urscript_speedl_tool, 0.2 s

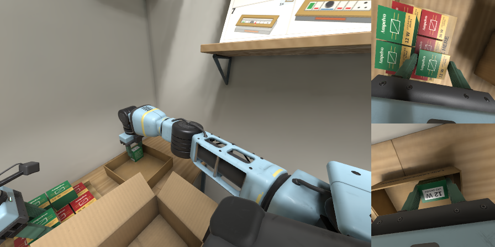R -264 414 521, -8 99 6, 52 -1 85, 53. L -374 375 176, 18 95 25, 83 -1 -56, 69. Base. Camera 467, 0 44 90, 100 0 0

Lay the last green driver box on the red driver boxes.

speedl(in_tool([0.005, 0.001, -0.049, 0.00, 0.00, 0.00]), a=5) # right
rq_move(150) # right
speedl(in_tool([0.021, 0.007, -0.019, 0.36, 0.01, 0.12]), a=5) # left
rq_move(95) # left
set_base([0.000, 0.000, 0.00])
